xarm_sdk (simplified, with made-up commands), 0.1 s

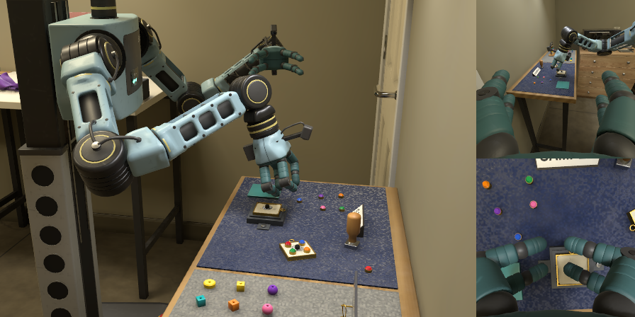R 485 -357 43, 36 -9 -93, -24 -97 0, 17, tips 19 -17 109, 19 17 109, -19 17 109, -19 -17 109. L 481 89 227, -1 -100 -7, -100 2 -4, 112, tips 19 66 131, 19 -66 131, -19 -66 131, -19 66 131. Camera 389 -1342 467, -1 94 -33, 100 1 0
right.set_servo_cartesian([484.9, -357.2, 43.3, 180.0, -21.8, -14.1])
right.set_gripper_position(132)
right.move_thumb(18.6, -16.8, 108.9)
right.move_index(18.6, 16.7, 109.0)
right.move_middle(-18.6, 17.2, 109.3)
right.move_ring(-18.6, -17.0, 109.0)
left.set_servo_cartesian([481.5, 88.7, 227.4, -150.6, -85.3, -120.2])
left.set_gripper_position(850)
left.move_thumb(18.6, 66.1, 131.0)
left.move_index(18.6, -66.2, 131.0)
left.move_middle(-18.6, -66.2, 131.0)
left.move_ring(-18.6, 66.2, 131.0)

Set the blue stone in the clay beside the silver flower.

right.set_servo_cartesian([521.0, -313.7, 43.5, 180.1, -22.2, -3.2])
right.set_gripper_position(134)
right.move_thumb(18.6, -16.8, 109.5)
right.move_index(18.6, 17.0, 109.2)
right.move_middle(-18.6, 18.0, 109.3)
right.move_ring(-18.6, -17.3, 109.1)
left.set_servo_cartesian([481.8, 88.9, 227.1, -149.7, -85.4, -121.1])
